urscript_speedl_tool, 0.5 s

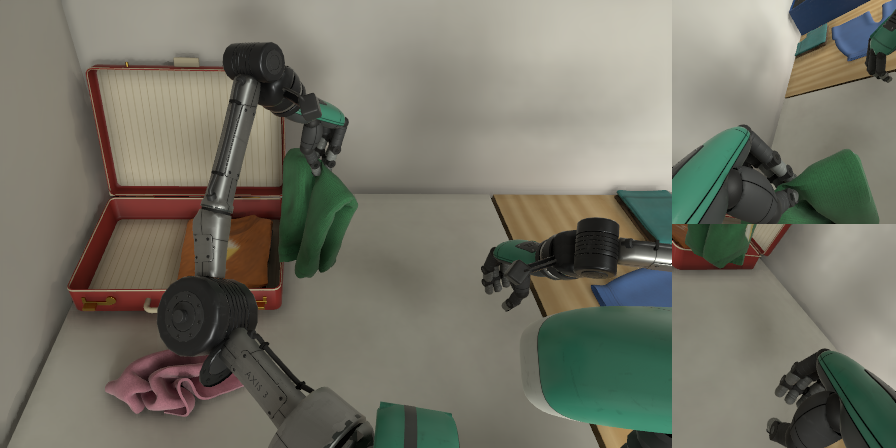R 293 633 575, 0 100 1, -38 -1 92, 24, tips 15 28 124, 21 67 126, 4 66 125, -13 67 122, -27 69 110. L -3 473 701, 1 100 0, -80 1 -61, 1, tips 14 -34 124, 22 -49 125, 4 -50 127, -13 -47 121, -28 -49 109. Base. Camera 769, 2 65 76, 100 -4 0

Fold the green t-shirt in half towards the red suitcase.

speedl(in_tool([0.000, 0.000, 0.000, 0.00, 0.00, 0.00]), a=5) # right
rq_move(191) # right
set_thumb([0.000, 0.000, 0.000]) # right
set_index([0.000, 0.000, 0.000]) # right
set_middle([0.000, 0.000, 0.000]) # right
set_ring([0.000, 0.000, 0.000]) # right
set_little([0.000, 0.000, 0.000]) # right
speedl(in_tool([-0.038, 0.002, -0.010, 0.00, 0.01, -0.70]), a=5) # left
rq_move(255) # left
set_thumb([0.000, 0.000, 0.000]) # left
set_index([0.000, 0.000, 0.000]) # left
set_middle([0.000, 0.000, 0.000]) # left
set_ring([0.000, 0.000, 0.000]) # left
set_little([0.000, 0.000, 0.000]) # left
set_base([0.000, 0.000, 0.000])
